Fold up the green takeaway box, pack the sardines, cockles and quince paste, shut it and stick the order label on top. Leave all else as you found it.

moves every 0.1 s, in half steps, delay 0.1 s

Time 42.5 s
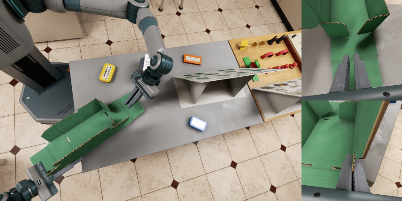C571 R446686237569552551560500420003e315660209 L496676296453578460440505580000e501640403

R496484498509500487500 L609510583e502490506
R494488499507500489500 L570540555e498506508
R496490500 L522560519e499520498
R497492499503502493500 L480572487
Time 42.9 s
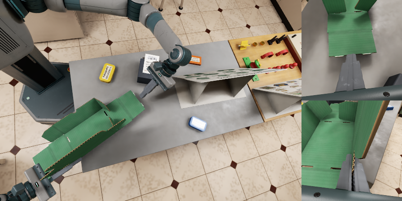C571 R445684237571545553560500420003e313663210 L511678307450578462440500580000e501638405

L457566473
R500502500498502501500 L450526477499500498500
R501506502494500506500 L450478492496500498520
R502510503490500511500 L444450505491500494500
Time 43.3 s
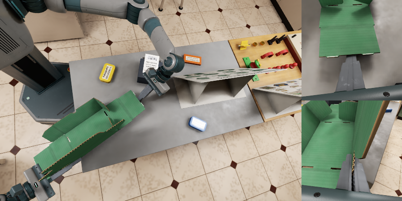C571 R445684237572544553559501419003e312664210 L506686304451579463440500580000e501642405

R503512505489500512500 L433442514487500491540
R503512505490502514500 L421450517483496485534
R503510501490504511500 L408456515479492478540
L391456507477486472534e483476586
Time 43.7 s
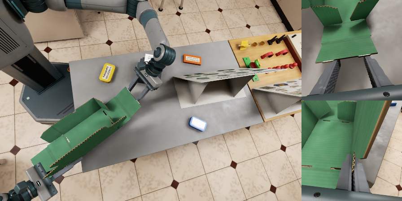C571 R446686238568551552560501420003e315662210 L497679305456579457439509579068e500641412

R500504500 L379456499479482466537
L377464481483476461500
L383474465486468459509
L395488450490460459500
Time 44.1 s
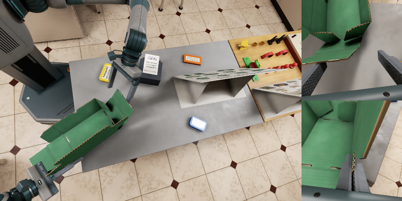C571 R446686238567554551560501420003e316660209 L480673305476581446435528570127e498637424

L412494440493454459500
L441498433494458461500
L468500430495464463500
L494496435495476470500
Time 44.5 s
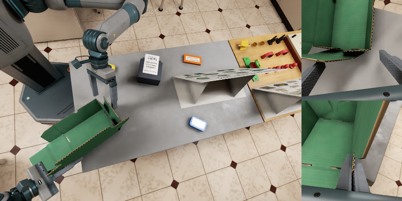C571 R446687237567554550559501420003e316660209 L468673296507581442429545554127e501636412

L509492443494486475474
L509486459495496482500
L503484472499504487462
L488488477504512491500
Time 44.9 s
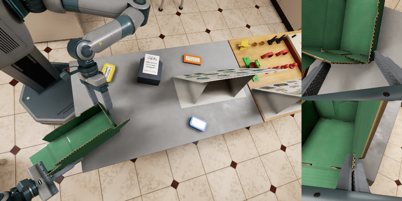C571 R446687237568554550559500419003e316660209 L468672288522578441431555548087e502636396

L472498475511516498500
L457508466522518505500
L448518462535516511494
L446530463548516512500
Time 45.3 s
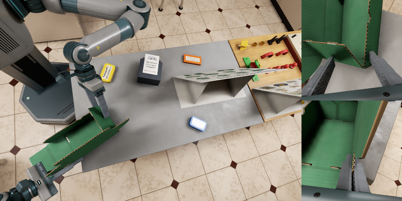C571 R446687237568554550559500419003e315660209 L465672284519581445436553556075e502634389

L453540466553516514497
L472548475556518514500
L493554485558518513510
L512562493560514512500
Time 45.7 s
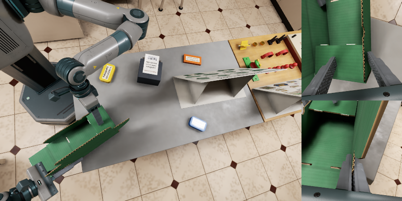C571 R445687237568555549559500419003e316660209 L459677279510594468438531572075e500630371

L524560497557506509513
L527554505552500503500
L525548510541498498504e476500435
L527536516529498494500e484500460
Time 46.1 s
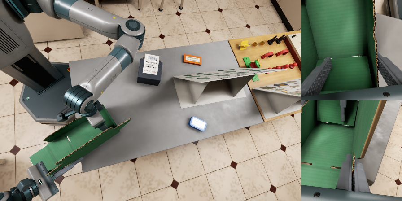C571 R446687237568555550559500419003e316660209 L462686278505600496440506580100e496630358

L530524521520500490500e492498479
L534512524511500491500e500498500
L538504526508498490500e505496511
L539498528e508492516
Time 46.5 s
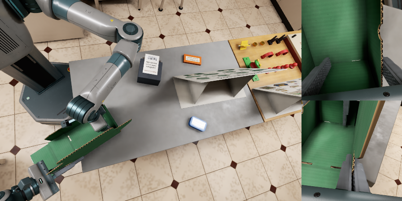C571 R447687238568555549558501419003e316660209 L465690280508599506442500581099e494630353

Re499498498 L536492527504496495496
L527488521
Re497496499 L521484515e505478511
L513486509
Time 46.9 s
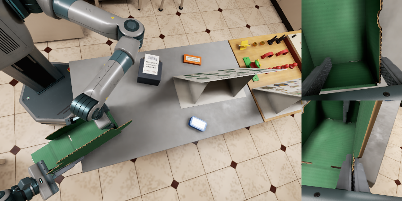C571 R447687238569554549558500418003e316659209 L470689283510599507442500582096e495628356

L510490508
hold
hold
hold
L507504507
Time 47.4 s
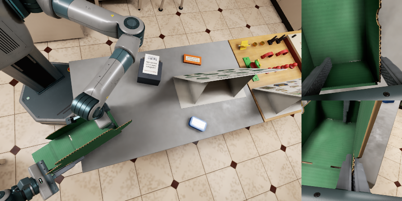C571 R447686238569552549558500418003e315660209 L470688283510599507442500582096e495626357

L507512507
L507518507
L506520506
L499520503
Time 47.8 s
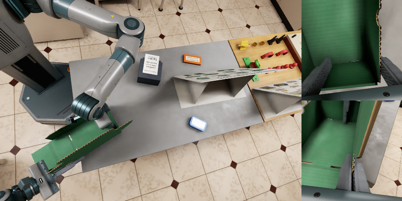C571 R447687238569554549558500418003e316659209 L470689283510599507443500582096e495626357

L491516496502494496503
L479514489
L473502484501494497504
L472482485492492495500
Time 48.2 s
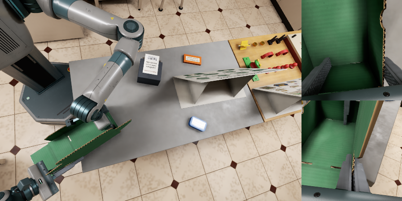C571 R446687238568554549558500419003e316659209 L468692282511599508441500581100e495628355

L476462489485492491500
L485440495475490487500
L491428501472488485500
L496420505468486483500
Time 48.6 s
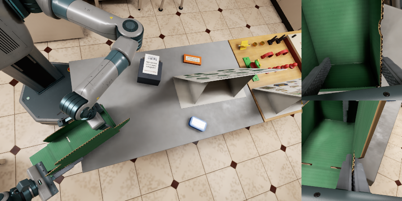C571 R446687237568554550559500419003e316659209 L465686280516599501438509578100e494626354

R499498503498500501500 L500418507468486483500
L506430510475490487500
L516450514
L522474519e508486528
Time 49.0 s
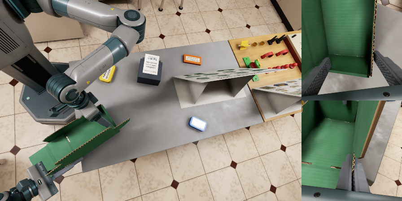C571 R446687237568554550559500419003e315659209 L465675281524596487435526571100e496620359

L524494520e508494528
L518512517
L509528511
L503536505
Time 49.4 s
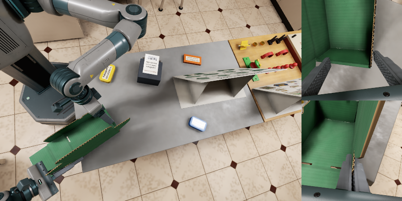C571 R446687237568555549559500419003e316659209 L469674283525596486435528570100e497618364

L501538502
L499530503
hold
L500526504
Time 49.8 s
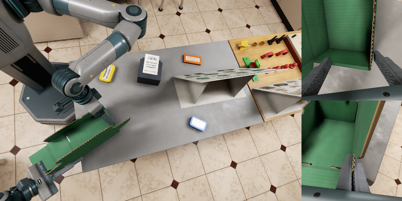C571 R446687238567555549559500419003e316658209 L469677283527595484435530570100e498620364

hold
L500524504
hold
L502516506
L508482509
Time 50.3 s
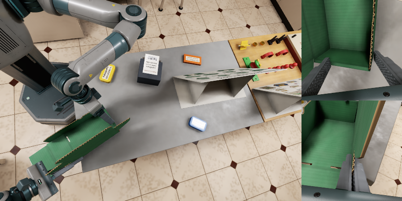C571 R446687238568555549559500419003e316659209 L469677283528594483435532569100e498621365

L517444513506502510500
L538428519498506523500
L553424521487512536485
L566444522479516549500
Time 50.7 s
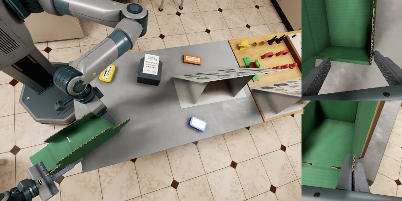C571 R446687237568554550559500419003e316659209 L471672284524596484435528571100e498618367

L577460520473520555479
L581470520471520559500
L582474517468522558483
L585474510469520560500
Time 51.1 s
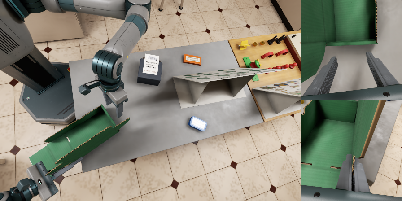C571 R446687237568555550559500419003e316659209 L482665287496596473436518574067e502623385

L591476497470518557484
L594484469477514553500e498536471
L594494439482510547495e493526414
L583504414490506537500e487512371
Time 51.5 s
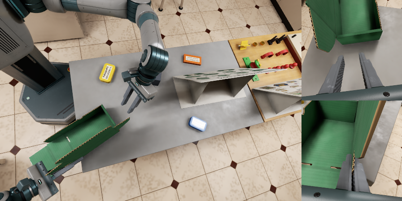C571 R446687238568555549559500419003e316659209 L495662287464585461439510579035e502631393

L568508402495504529500e477506347
L522512403492502529500e474516370
L467512410486500530500e479536411
L432512448485500526500e491548475
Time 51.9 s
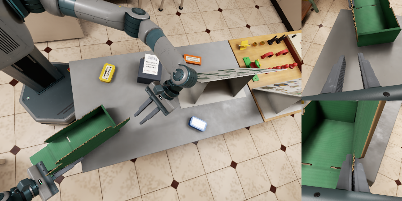C571 R446687237568555550559500419002e316659209 L507662274447574459440502580030e500632373

L424506496e503546531
L435498532494500509500e510532560
L442494546498500504514
L447490540
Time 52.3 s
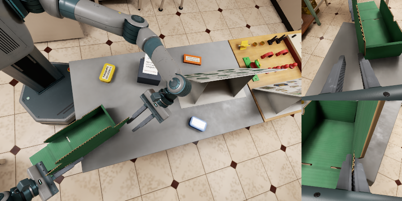C571 R446687238567555550559500420003e316659209 L497664269439565455440500580029e500639374

L451486527499500503532
L450480510
L448476500500500500510
L447472486500502500500
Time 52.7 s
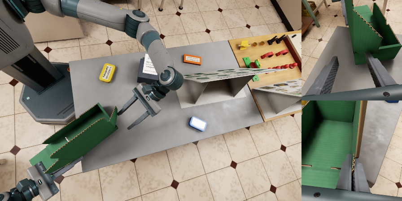C571 R446686238567553552561500421003e316660209 L490663274439564454440500580063e501640382

L447474477
L449474468
L452472462501500502489e495486463
L454472458
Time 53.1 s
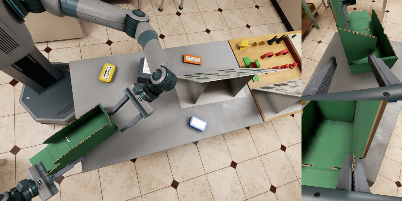C571 R446686238568554551560500420003e316659209 L483659271439565454440500580073e501639380

L458474456500500500483
L464482459
L471488462498500501480
L481494470
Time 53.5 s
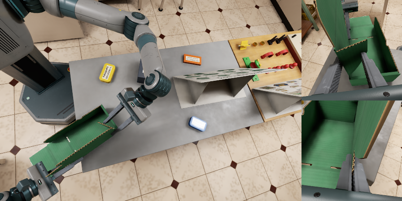C571 R446687237568554550559500419003e315659209 L476655264439565455441500580044e500637375

L484498475498500501490
L491500482500500500484
hold
hold
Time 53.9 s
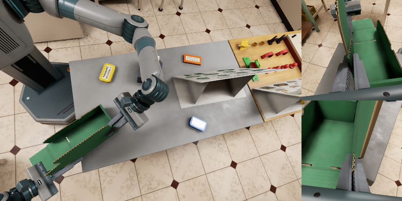C571 R446687237568554550559500420003e315659209 L475655260438564454440500580008e499637371

hold
hold
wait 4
L499500513
L506500525498500501536
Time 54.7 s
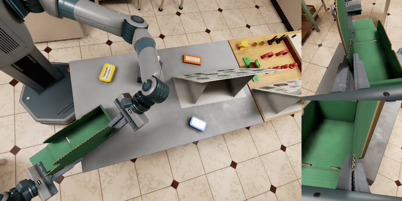C571 R446687237568554550559500419003e315659209 L475655260438564455440500580008e499637370

L518500540
L536498553499500498540
L548500569501500494500e510492550
L550502582504500488490e511488562
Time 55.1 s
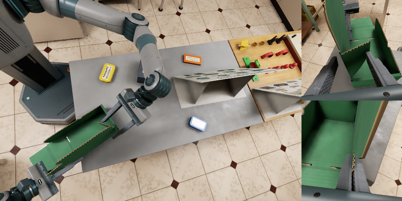C571 R446687238567555550559500419003e316659209 L478655265438564454440500580066e500638374

L519506594508500479500e511482578
L480510603510500470492e510478591
L441514606513500464500e508470587
L421518600517498459494e505466575
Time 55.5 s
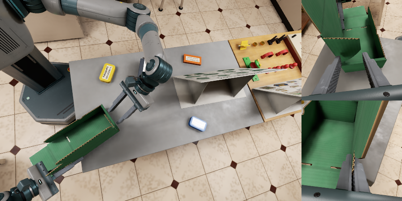C571 R446687238567555550559500419002e316659209 L480656279446572456440504580050e502635386

L406530580521498458500e502464537
L398542552527498460495e501464490
L395554517529498463500e499468439
L397564487529498467500e494476397
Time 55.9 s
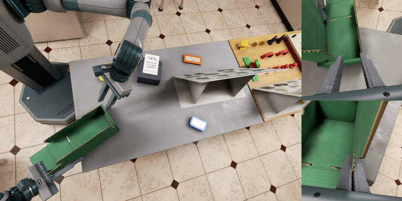C571 R446686238567555550559500419002e316659209 L467661290464586464441508580039e502630395

L413578475526498474500e493492391
L434590473522498482492
L460602482515500490500
L479602489510500496493
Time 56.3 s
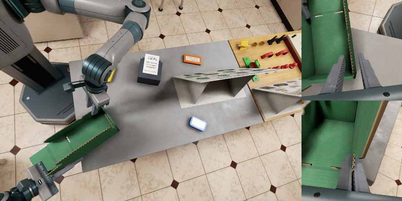C571 R446687237567555550559501419002e316659209 L454673287476594476441505580031e502628381

L492578495
L499546498503500501492
L500518500501500502500
R499496503 L501504502501500502484
